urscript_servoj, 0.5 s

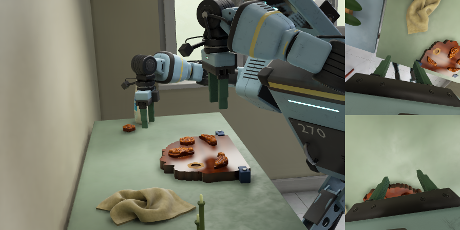R joints -23 81 72 105 90 -105 55, 369 -578 103, -1 1 -100, -75 -66 0, 75. L joints 149 2 -77 70 109 -109 52, 493 -36 297, -1 -1 -100, -37 -93 1, 60. Torso joints 278. Base. Camera 1201 801 568, -54 -80 -27, -82 57 -5
servoj([-0.3934, 1.4175, 1.2551, 1.8302, 1.5669, -1.8327, 0.9686]) # right
rq_move(81) # right
servoj([2.5935, 0.0288, -1.3499, 1.2151, 1.9072, -1.9098, 0.9118]) # left
rq_move(116) # left
set_torso([0.278])
set_base([0.000, 0.000, 0.0000])

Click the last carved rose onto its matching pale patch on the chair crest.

servoj([-0.3499, 1.4245, 1.2567, 1.3613, 1.4249, -1.8412, 1.1298]) # right
servoj([2.5946, 0.0282, -1.3497, 1.2137, 1.9074, -1.9110, 0.9113]) # left
set_base([0.000, 0.000, -0.0001])
